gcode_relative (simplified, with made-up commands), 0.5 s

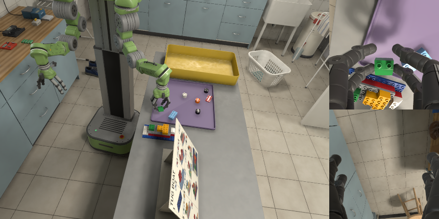R 427 -167 107, 0 0 -100, 0 100 0, 126, tips 18 -74 147, 18 74 147, -18 74 147, -18 -74 147. L 343 490 79, 0 -1 -100, -49 87 -1, 23, tips 18 19 147, 18 -19 147, -18 -21 147, -18 21 147. Base. Camera 1300 673 1044, -69 -11 -71, -24 97 8

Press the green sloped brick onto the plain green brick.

T2 G91 G1 X45.2 Y0.7 Z12.1 A-0.1 B0.2 C-42.1 S23.1
T2 M100 (middle) 0.0 2.1 -1.2
T2 M100 (ring) 0.0 -3.0 -1.5
